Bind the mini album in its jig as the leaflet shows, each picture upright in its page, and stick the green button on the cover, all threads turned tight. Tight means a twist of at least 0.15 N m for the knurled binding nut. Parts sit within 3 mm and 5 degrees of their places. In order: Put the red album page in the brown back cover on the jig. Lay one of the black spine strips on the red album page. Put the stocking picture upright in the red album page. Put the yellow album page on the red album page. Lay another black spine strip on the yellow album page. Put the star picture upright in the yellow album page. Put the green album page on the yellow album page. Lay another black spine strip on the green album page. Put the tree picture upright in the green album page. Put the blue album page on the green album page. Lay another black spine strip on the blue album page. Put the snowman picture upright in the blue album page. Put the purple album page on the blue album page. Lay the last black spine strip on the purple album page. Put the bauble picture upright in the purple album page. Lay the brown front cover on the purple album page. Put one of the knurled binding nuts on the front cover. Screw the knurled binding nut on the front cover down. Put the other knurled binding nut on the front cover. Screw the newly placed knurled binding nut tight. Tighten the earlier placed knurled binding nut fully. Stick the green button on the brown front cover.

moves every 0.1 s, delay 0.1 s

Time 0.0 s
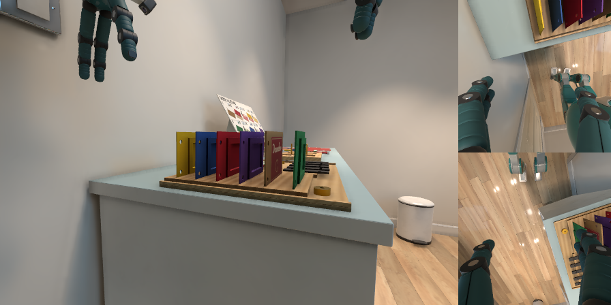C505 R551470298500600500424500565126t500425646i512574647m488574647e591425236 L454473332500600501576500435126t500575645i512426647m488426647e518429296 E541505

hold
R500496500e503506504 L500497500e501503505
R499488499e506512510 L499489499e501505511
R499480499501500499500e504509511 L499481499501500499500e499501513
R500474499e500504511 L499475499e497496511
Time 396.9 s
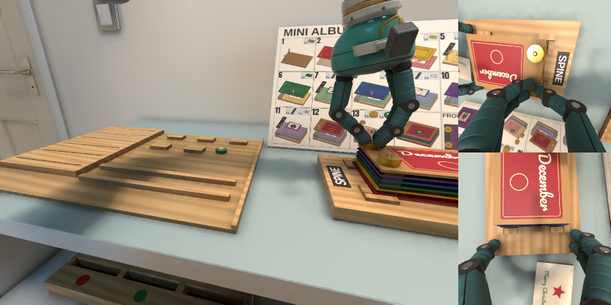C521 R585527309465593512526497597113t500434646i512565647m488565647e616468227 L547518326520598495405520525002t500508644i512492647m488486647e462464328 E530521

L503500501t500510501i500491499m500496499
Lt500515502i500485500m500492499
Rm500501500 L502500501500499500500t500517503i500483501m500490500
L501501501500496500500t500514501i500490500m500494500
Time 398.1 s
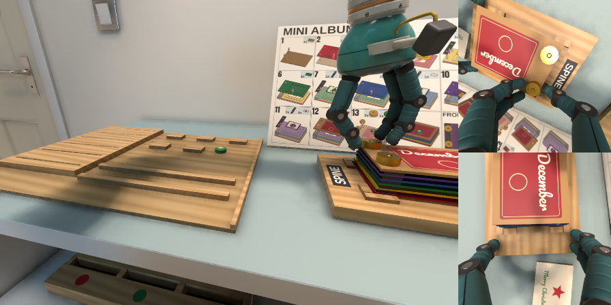C522 R589532307464593512526497597114t500433646i512565647m488566647e620472225 L551523324519598501402519492030t500524646i512477647m488477646e466467326 E530521

hold
hold
L501501500500500500500
hold
hold
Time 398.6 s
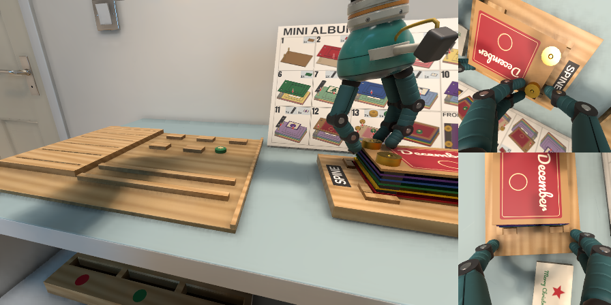C522 R589532307465593512526497597114t500433645i512565647m488565646e620472225 L551525324519598502402519490030t500524646i512477647m488477646e466468326 E530521

hold
Lt500495500i500505500m500504500
Rt500503501
Lt500495500i500505500m500504500
Rm500499501 Lt500495500i500505500m500504500
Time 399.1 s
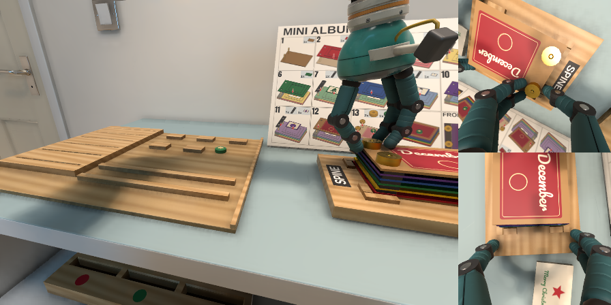C522 R589532307465593512526497597114t500433645i512565647m488565646e620473225 L551525324519598502402519490024t500520646i512480647m488480646e466468326 E530521

Lt500494500i500505500m500505500
L500501500t500493500i500506500
Lt500492499i500507499m500506499
Rt500503502m500499500 Lt500491498i500508499m500507499
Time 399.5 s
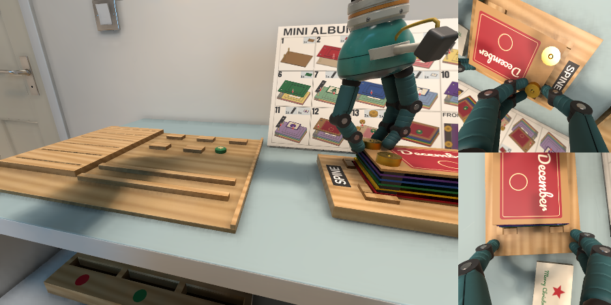C522 R589532307465593513526497597114t500433645i512565647m488565647e620473225 L551524324519598502402519490021t500519647i512481648m488480648e466468327 E530521

Lt500490498i500509499m500508499
hold
Rt500503501 Lt500490498i500510498m500509498
Rm500501500 Lt500492498i500510498m500509498
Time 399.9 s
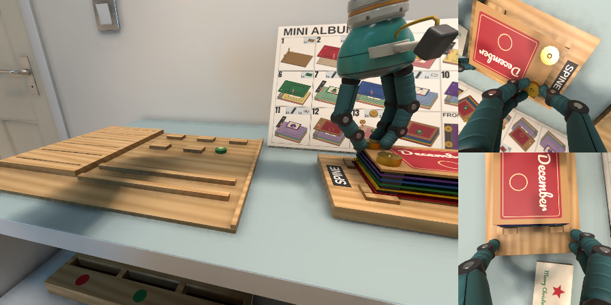C521 R585527308465593512526497597113t500434646i512565647m488564647e616468227 L547519326519598502402519490014t500515647i512485649m488482648e462462328 E530521

Rt500503500 Lt500491498i500511497m500510498
Lt500490498i500512497
Lm500510498
Lt500489498m500511498
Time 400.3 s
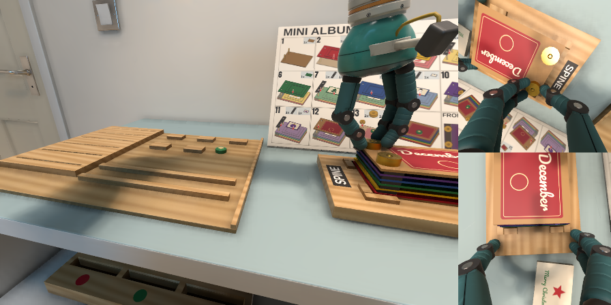C521 R585527308465593512526497597113t500434646i512565647m488565647e616468227 L547518326519598502402520490017t500517648i512485650m488482649e462462328 E530521

Lt500488497
Rt500502501 Lm500512498
hold
Rm500499499 Lm500513497
Rt500502500 Lt500489496i500509497m500509497
Lt500480492i500516494m500516494
Lt500472486i500522490m500523490
Rt500502501m500500501 Lt500466482i500527487m500527487
Rm500501501
Lm500527488
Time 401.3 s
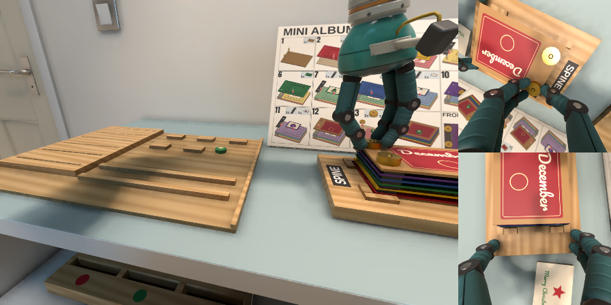C522 R589532307465593512526497597113t500434645i512565647m488565646e620473225 L551523324520598502402520490016t500517649i512485649m488483649e466467327 E530521

hold
hold
Rm500499500
hold
L500507500500503501500
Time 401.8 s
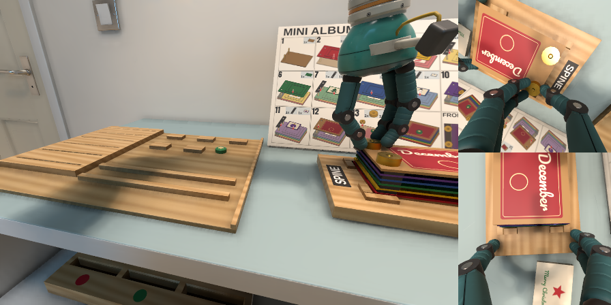C521 R585527308465593512526497597114t500434646i512565647m488565647e616468227 L547518326520598502402520490016t500517648i512486649m488483649e462462328 E530521

L500507501500508501500
Rt500501501 L500507501500513501500
L500507501500515501500
Rt500501500 L500507500500515501500
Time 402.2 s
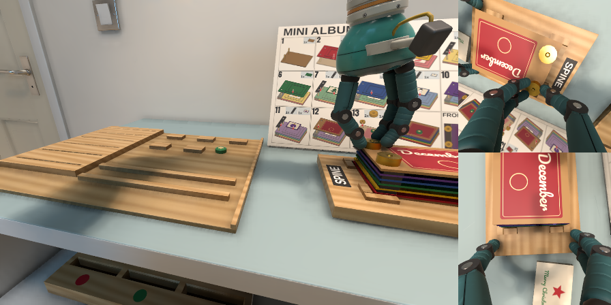C521 R585527308464593512526497597114t500434646i512565647m488565647e616468227 L547518326520598500402520503007t500512647i512489648m488487647e462463328 E530521

L501507500500515501500t500473485
L501507500500513501500i500522490
hold
Lt500472485
